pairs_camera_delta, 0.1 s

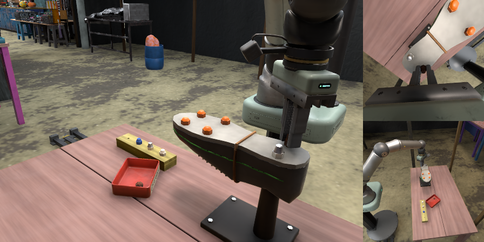R 186 27 477, -2 92 40, -15 -40 91, 15. Base. Camera 430, 2 -92 -40

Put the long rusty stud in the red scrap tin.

position x=+0 y=-3 z=-1 rotation rx=+0.4 ry=-24.3 rz=-10.5 grip=-15 | base forward=+0 left=+0 turn_left=+0.0
